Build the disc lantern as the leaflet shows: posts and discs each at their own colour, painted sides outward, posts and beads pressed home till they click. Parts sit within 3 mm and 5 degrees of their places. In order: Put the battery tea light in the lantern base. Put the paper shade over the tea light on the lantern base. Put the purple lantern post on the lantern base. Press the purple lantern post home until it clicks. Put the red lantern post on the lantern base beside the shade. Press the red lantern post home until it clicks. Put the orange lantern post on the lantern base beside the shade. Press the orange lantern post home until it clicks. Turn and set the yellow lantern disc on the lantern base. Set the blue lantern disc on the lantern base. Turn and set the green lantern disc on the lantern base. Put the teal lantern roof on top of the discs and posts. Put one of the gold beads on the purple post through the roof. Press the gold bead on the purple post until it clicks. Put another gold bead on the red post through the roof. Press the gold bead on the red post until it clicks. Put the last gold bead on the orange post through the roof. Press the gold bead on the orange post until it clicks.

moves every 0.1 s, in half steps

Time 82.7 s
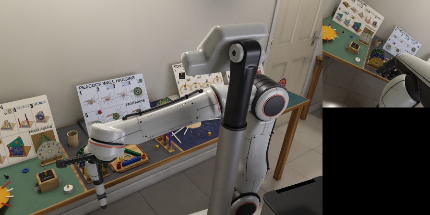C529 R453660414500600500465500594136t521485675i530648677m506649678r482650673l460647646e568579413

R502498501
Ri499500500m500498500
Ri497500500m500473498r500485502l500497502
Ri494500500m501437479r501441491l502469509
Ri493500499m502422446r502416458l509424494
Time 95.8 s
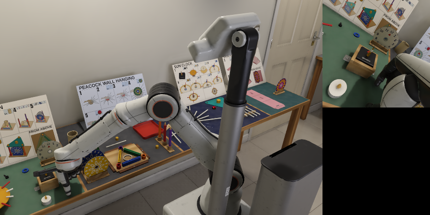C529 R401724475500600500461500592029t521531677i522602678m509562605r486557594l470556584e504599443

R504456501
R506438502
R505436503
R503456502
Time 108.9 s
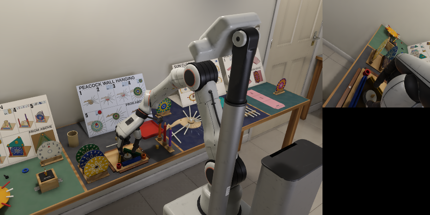C529 R463716528496600500414497449021t522537676i522598678m510562595r486557583l469557576e536591479

Rm499500509r501499505l501497505
R501494498t500496501i500502500m499500507r500500504l501499506
R498470499t500491500i500507500m499500507r499500503
R491442503500502500500t500489500i500509500m500500503
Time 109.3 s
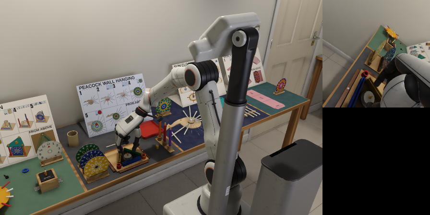C529 R462711528496600500414497449030t521531677i522602678m509562604r486557589l470555583e537590478

R465430512500510500500m500500502r500500503l500500502
R438434523498516499500m500500501r500500503
R417456533499520497500r500500503
R405478537501522498500r500500503l501500501
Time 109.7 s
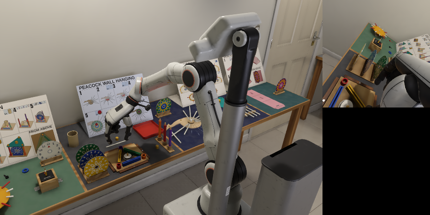C529 R447700534498600500408498461038t521525677i522607678m509562605r486557593l469555584e535590477

R399490538502524501500
R399492538502524501500
R401492539503524502500
R400492541502524504500
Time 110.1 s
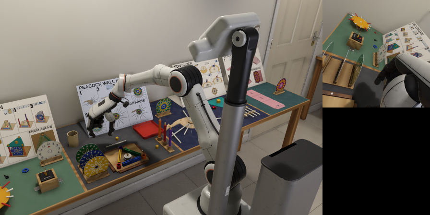C529 R425698542500600499403500478038t521525677i522607678m509562605r486557594l470555585e524598483

R400494541502524504500
R401494539503524502500
R399492538503524502500
R401492539505524503500
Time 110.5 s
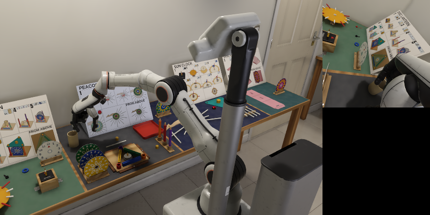C529 R403697551501600499400501495038t521525677i522607678m509562605r486557594l470555585e511611488

R413494535504522505500
R426494530502518504500
R436498527502516504500
R449510521503512502500
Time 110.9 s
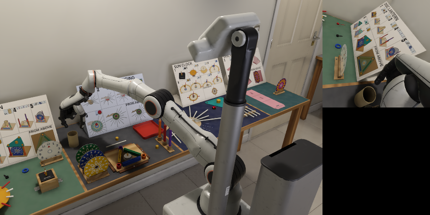C529 R387697557501600499400501509038t521525677i522607678m509562605r486557594l470555585e501627493

R465518515503508502500
R483514508
R497502505502502504500
hold
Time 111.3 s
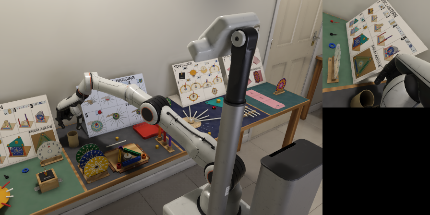C529 R383699558500600500401500511038t521525677i522607678m509562605r486557594l470555585e497635494

hold
R502518501
R501536503
R502540501
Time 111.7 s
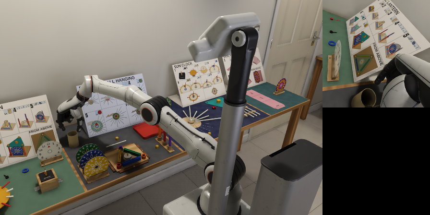C529 R383705559500600500401500511038t521525677i522607678m509562605r486557594l470555585e497636494

R502530501
R503524499
R503524499
R503522499
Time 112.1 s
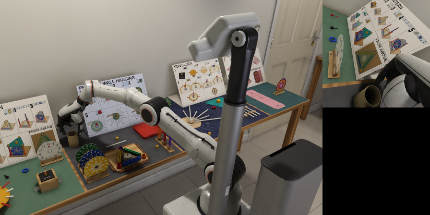C529 R383710559500600500401500511038t521525677i522607678m509562605r486557594l470555585e497637495

R503520499
R503512499
R503502499
hold
hold
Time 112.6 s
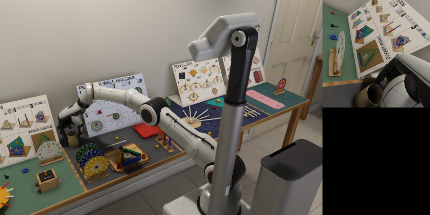C529 R383713559500600500401500511038t521525677i522607678m509562605r486557594l470555585e497638495

Rt500504500i500496500
Rt500506500i500494500
Rt500506500i500494500
Rt500506500i500494500
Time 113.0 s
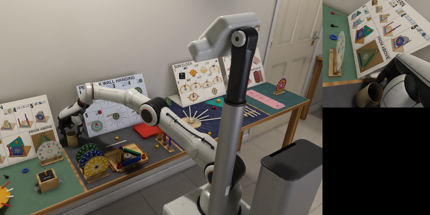C529 R383713559500600500401500511030t522531677i522602679m509562605r486557594l470555585e497637495

Rt500505500i500494500
Rt500502499i500497499
Rt500505498i500493498m500500498r500501498l500501498
Rt501510498i501490498m500499495r500500496l501500496
Rt501511498i501489498r500500496l501501496
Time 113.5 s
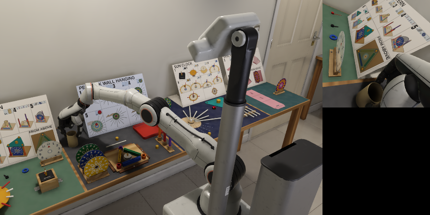C529 R383713559500600500401500511028t521532676i522600678m509561602r486557591l470556582e497637495

Rm500500495r500500496l501501496
Rm500500495r500500496l501501496
Rr500500496
Rm500500496r499501496l500501497
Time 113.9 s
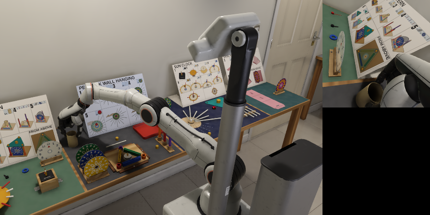C529 R383713559500600500401500511027t522532676i522600678m509561596r487557586l471557578e497637495

R503492499m500500496r499501496l500500497
R503470499m500500496r499501496l500501497
R508446498500498500500m500501496r500501496l500501497
R532434488500494500500
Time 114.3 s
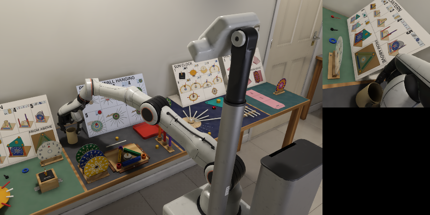C529 R384706559500600500401500510027t522532676i522600678m509562591r486558582l469558574e497636494

R557436476500492500500m500502498r500502498l500501498
R576442470500492500500
R587454465500492500500
R592464464498492499500m500501499r499502499
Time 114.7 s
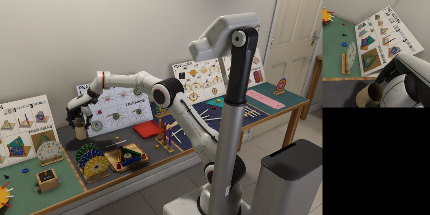C529 R401695552498600502400498505028t522532676i522600678m509563590r486560580l469559573e509613488

R595464463497490498500
R596462462497490498500
R596462462498490496500
R597462460498490496500
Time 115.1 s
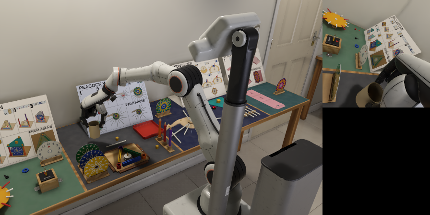C529 R421687544498600502400498498029t522532676i522600678m509564589r485561580l469559572e523596479

R596464462498490496500
R596464462498492496500
R595462463498492496500
R596462462498490496500
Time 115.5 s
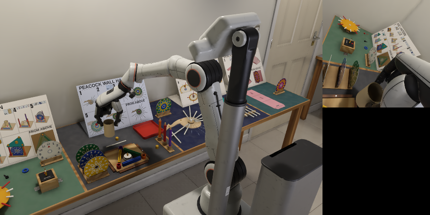C529 R441679536498600502400498492029t522532676i522600678m509564589r485561580l469559572e537586468

R596464462496490495500
R591484465496490495500
R582512469497488498500
R555552477497488498500
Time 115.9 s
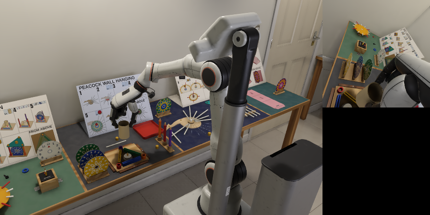C529 R460678529497600502401498484029t522532676i522600678m509564589r485561580l469559572e548581459

R523586491498490496500
R504602501498490496500
R502598501498492496500
R503576499
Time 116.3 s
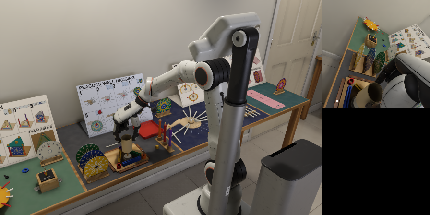C529 R461699529500600500403500478029t522532676i522600678m509564589r485561580l469559572e544584466

R502556497500498500500
R501528498
R503508499
R503498499
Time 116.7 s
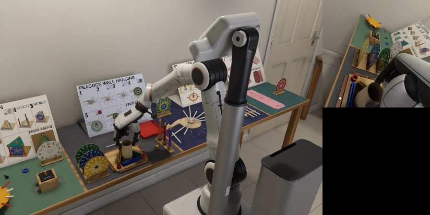C529 R461705529500600500403500477029t522532676i522600678m509564589r485561580l469559572e542585469

hold
hold
R504502501
R507508505501500503500
R505514503
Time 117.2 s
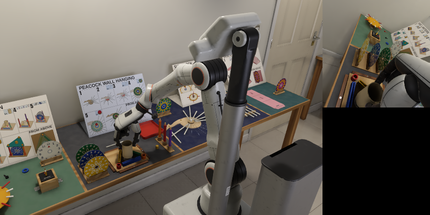C529 R461706529499600500403499477029t522532676i522600678m509564589r485561580l469559572e542585470

R503518499
R501520498
R501520498
R503512499
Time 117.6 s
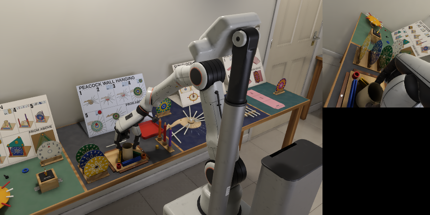C529 R461710529499600500403499477029t522532676i522600678m509564589r485561580l469559572e540587472

R503504499
hold
hold
Rt500506499i500494499
Rt500501500i500499500
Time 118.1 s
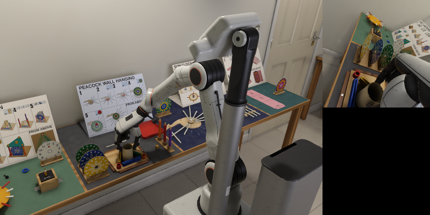C529 R461711529499600500403499477029t521532676i522600678m509564589r485561580l469559572e540587472

R501496498t500499500i500501500
Rt500499500i500502500
Rt500498500i500502500
Rt500497500i500502500
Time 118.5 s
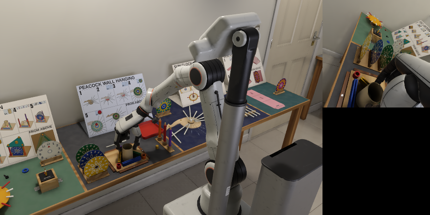C529 R461711529499600500403499477032t521530676i521602678m509564589r485561580l469559572e540587472

Rt500496500i500503500
Ri500504500m500499504r500499502l500499502
Rm500499508r500498506l501496504
Rm500499508r500498505l501497507
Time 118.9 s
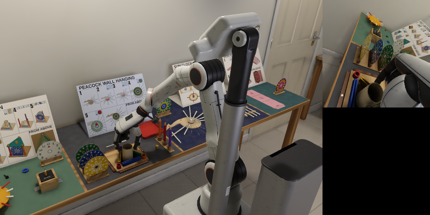C529 R461711529499600500403499477037t521527676i521606678m509563593r486559582l469558574e540587472

Rm500500509r500498509l501499504
Rm500499508l501500503
Rm500499507r500499507l501500502
Rm500500503r500500503l500500502
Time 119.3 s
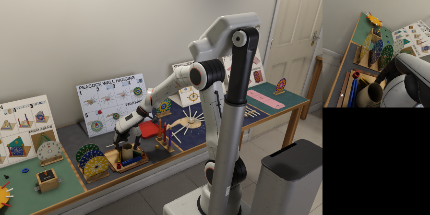C529 R461711529499600500403499477037t521526676i521607678m509562604r486557591l470556580e540587472

Rm500500502r500500503l500500502
R503488499l500500502
R503464499l501500502
R504436501l501500503
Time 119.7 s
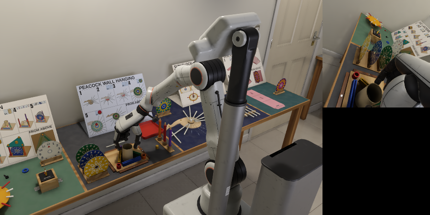C529 R461708529499600501403499477037t521526676i521607678m509562605r486557594l469556582e541586470

R512412501499500502500
R530408509
R560424522499500502500
R584444533
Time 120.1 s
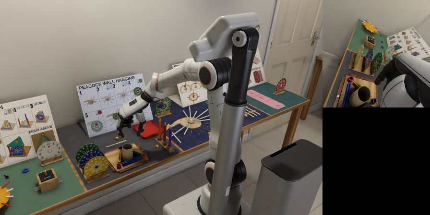C529 R468690532497600501403497477037t521526676i521607678m509562606r486557594l470556584e548582463

R596460536497500501500
R601468540
R601474540
R601476540497500498500
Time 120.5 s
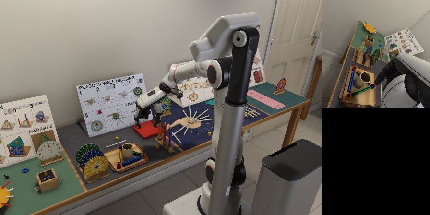C529 R488682540495600501403495477037t521526676i521607678m509562606r486557594l470556584e554581462

R601476540
R599480539
R599486539498500499500
R582502532
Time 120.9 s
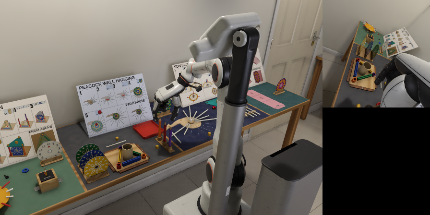C529 R510677549494600500403494477037t521526676i521607678m509562606r486557594l470556584e558582465

R545526516
R512538503
R500526500
R499508497
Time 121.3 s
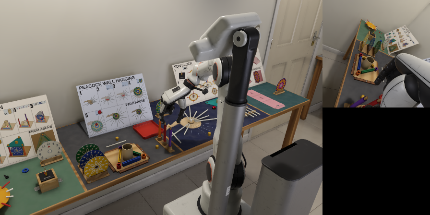C529 R515683551494600499403494477037t521526676i521607678m509562606r486557594l470556584e559583469

hold
hold
hold
hold
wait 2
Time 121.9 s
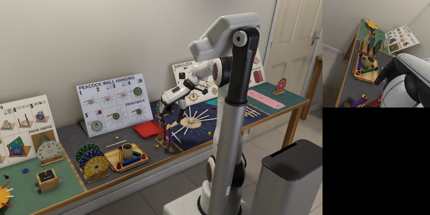C529 R515683551495600499403495477037t521526676i521607678m509562606r486557594l470556584e559583468

R496520499500498500500t500504500i500495500
R494542498t500505500i500494500
R496552499i500494500
R498546499500500500500t500504500i500496500
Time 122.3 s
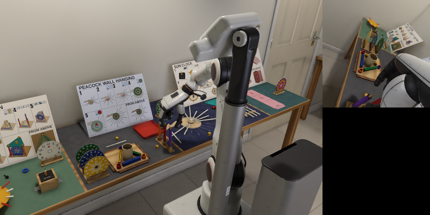C529 R514692551495600499403495477030t521531676i522601678m509562606r486557594l470556584e558584472

R498542499t500502500i500496499
R498536499t501508499i501490498m500500497r500500497l500500498
R499520497t500499500i500499500m499500500r500500499l501500500
Rt500504499i500495499m500500499r500500499l501500499
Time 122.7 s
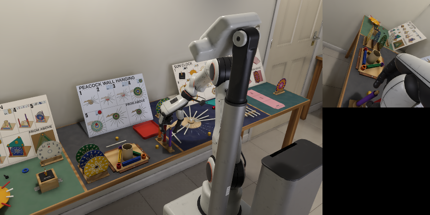C529 R514698551495600498403495476023t522535676i522596678m508562604r486557593l470556584e557585475

Rt500498501i499504501m500500502r500500501l501500501
Rr500500501l500500501
Rt500500501i499501501
Rt500505500i500496500
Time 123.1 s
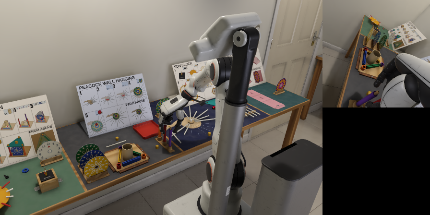C529 R514698551495600499403495476024t522535677i522598678m509562605r486557594l470556584e557585475

Rt500506500i500495500
Rt500506500i500494500
Rt500505500i500495500
Rt500504500i500494500
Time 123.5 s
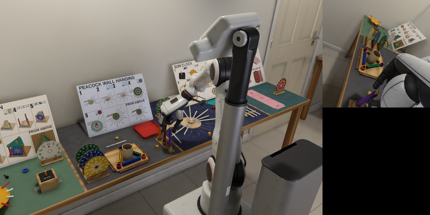C529 R514698551495600499403495476013t522542677i522592678m509562605r486557594l470556585e557585475

Rt499504500i500494500
Rt499504500i500494500
Rt499505500i500494500
Rt500505500i500494500
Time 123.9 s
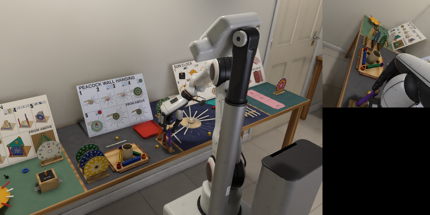C529 R514698551495600499403495476005t521547677i522584679m509562606r486557594l470556585e557585475

Rt500505500i500494500
Rt500505500i501494500
Rt500501499i500497499
Rt501507498i502492497m500500498r500500498l501500499
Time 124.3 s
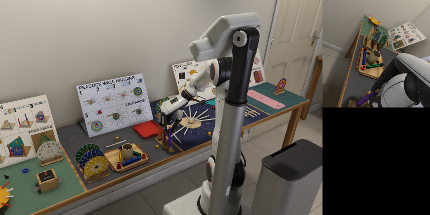C529 R514698551495600499403495476001t521549677i523581679m509562606r486557594l470556585e557585475

Rt501512496i502488495m500499495r500500496l501500496
Rt502516495i503485495r500500496
Ri502486495m500500495r500500496l501501496
Rm500500495r500500496l501501496
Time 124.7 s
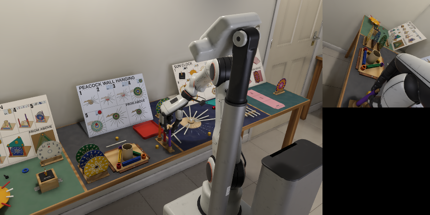C529 R514698551495600499403495476000t521550676i523580678m509561600r486557589l470556580e557585475

Ri502485495r500500496
Rm500500496r500501496l500501497
Rm500500496r500501496l500501497
R501496498
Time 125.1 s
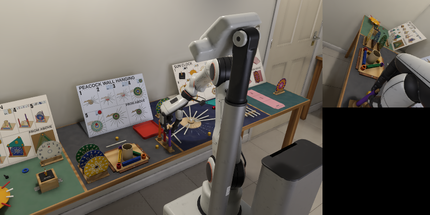C529 R514698551495600499403495476000t521550676i523579678m509562594r486558584l470558576e557585475

R501474498m500500496r500501496l500501497
R500450500
R491428499m500501497r499501497l500501498
R476422496
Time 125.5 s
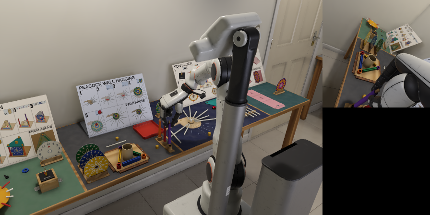C529 R512686551495600499403495477000t521550676i523579678m509562591r486559580l469559573e558584471

R447438493m500502498r499502499l500501499
R418460492
R402474491
R400476490
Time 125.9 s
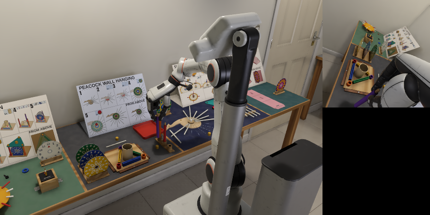C529 R495678550496600499403496476000t521550676i523579678m509564590r485560580l469560572e554583468

R402478491
R402478491
R400478490
R401478488
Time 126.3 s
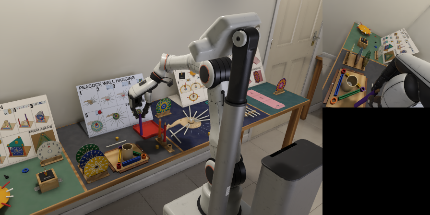C529 R473673548497600498403496476000t521550676i523579678m509564590r485560580l469560572e548584470

R403478490
R405482491
R411504492
R425534493
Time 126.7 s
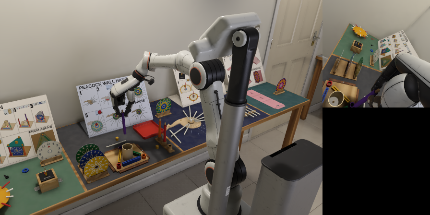C529 R453673546497600498403497476000t521550676i523579678m509564590r485560580l469560572e541587474

R459564496
R487578498
R501572498
R504554501
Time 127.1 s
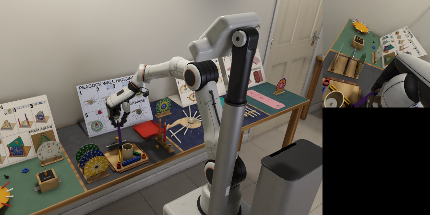C529 R449688545496600498403496476000t521550676i523579678m509564590r485560580l469560572e537590478

R504528501
hold
hold
hold
